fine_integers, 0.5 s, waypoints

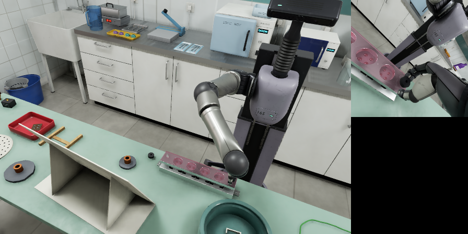R 469 -48 78, 1 1 -100, -99 13 0, 31, tips 13 17 104, 20 61 105, 4 60 104, -8 35 51. Base. Camera 1069 -37 765, -73 -31 -61, -42 91 5
46924,-4805,7820,-20632,23566,29,3090,1262,1664,10394,1981,6059,10474,436,5968,10382,-834,3505,5063,0,0,0

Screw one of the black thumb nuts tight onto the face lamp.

46794,-4836,7899,-30720,6454,-70,3207,1270,1751,10358,1980,6134,10470,536,6168,10482,-833,3399,5369,0,6,0
